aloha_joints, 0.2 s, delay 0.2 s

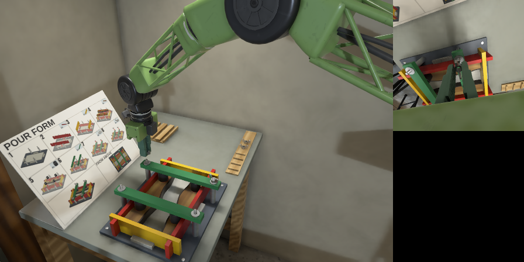R joints -9 68 61 0 52 -17, 1092 171 131, 0 1 -100, 44 -90 0, 15. Torso joints 862. Base. Camera 417 516 663, 66 -55 -51, -65 -76 0
[-0.163, 1.180, 1.059, 0.006, 0.899, -0.298, 0.14, 0.862, 0.000, 0.000, 0.000]

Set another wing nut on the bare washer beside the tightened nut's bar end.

[-0.163, 1.203, 1.056, 0.007, 0.879, -0.298, 0.00, 0.862, 0.000, 0.000, 0.000]
